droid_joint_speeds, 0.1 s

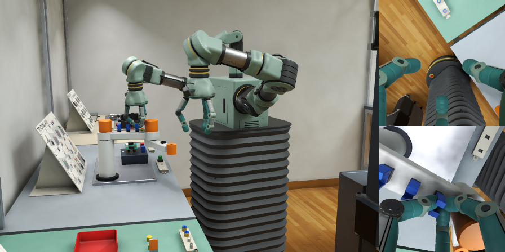R joints 106 8 -89 82 -113 122 53, 478 14 223, -7 -5 -100, -94 33 5, 2, tips 0 -12 144, 7 5 142, -5 4 142. L joints 146 67 -128 83 -122 134 -54, 418 520 299, 0 0 -100, 96 -27 0, 62, tips 0 38 146, 34 -19 147, -34 -19 147. Torso joints 334. Base. Camera 874 1616 522, -36 -92 -18, -93 36 -1

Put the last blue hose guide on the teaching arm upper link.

[-0.05, 0.00, -0.02, 0.01, -0.02, -0.04, 0.02, 1.00, 0.000, 0.000, 0.000, 0.000, 0.000, 0.000, 0.000, 0.000, 0.000, -0.01, -0.01, 0.00, -0.02, 0.01, -0.01, 0.00, 0.57, 0.000, 0.000, 0.000, 0.000, 0.000, 0.000, 0.000, 0.000, 0.000, -0.001, 0.000, 0.000, 0.00]
